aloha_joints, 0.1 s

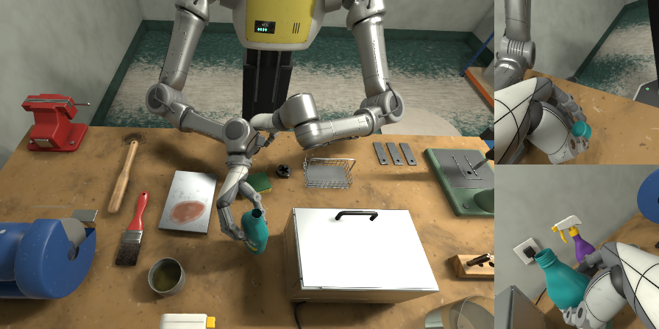R joints 39 27 -49 96 -13 -65 141, 774 -82 147, 68 57 -47, 64 -77 0, 41, tips 14 22 134, 25 80 135, 7 80 135, -11 78 131. L joints 45 24 -47 97 -99 84 125, 429 -47 59, 0 0 -100, 50 87 0, 20, tips 15 -32 133, 27 -68 136, 6 -68 136, -11 -60 131. Torso joints 792. Camera 1007 -113 721, -58 2 -81, -1 100 3
[0.787, 0.417, -0.829, 1.687, -1.720, 1.461, 2.174, 0.19, 0.015, -0.032, 0.133, 0.027, -0.068, 0.136, 0.006, -0.068, 0.136, -0.011, -0.060, 0.131, 0.681, 0.476, -0.859, 1.681, -0.235, -1.142, 2.466, 0.40, 0.014, 0.022, 0.134, 0.025, 0.080, 0.135, 0.007, 0.080, 0.135, -0.011, 0.078, 0.131, 0.792]

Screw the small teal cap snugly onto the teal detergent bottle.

[0.838, 0.456, -0.765, 1.757, -1.675, 1.502, 2.296, 0.05, 0.020, -0.066, 0.120, 0.021, -0.041, 0.125, 0.007, -0.054, 0.130, -0.011, -0.060, 0.131, 0.637, 0.560, -0.880, 1.822, -0.162, -1.055, 2.399, 0.25, 0.019, 0.066, 0.117, 0.023, 0.053, 0.127, 0.006, 0.065, 0.130, -0.011, 0.072, 0.129, 0.791]
